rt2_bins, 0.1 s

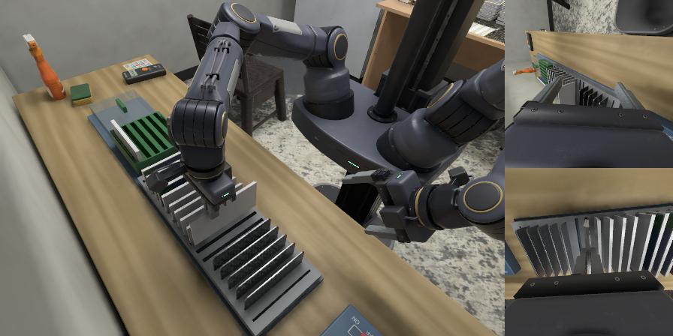R 607 -3 945, 0 0 -100, -1 -100 0, 7. L 386 193 979, 0 -70 -71, 1 71 -70, 103. Base. Camera 777 316 1449, -45 -52 -73, -77 64 2

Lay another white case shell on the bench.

0 125 129 139 128 128 115 255 128 128 128 128 128 128 15 128 128 128
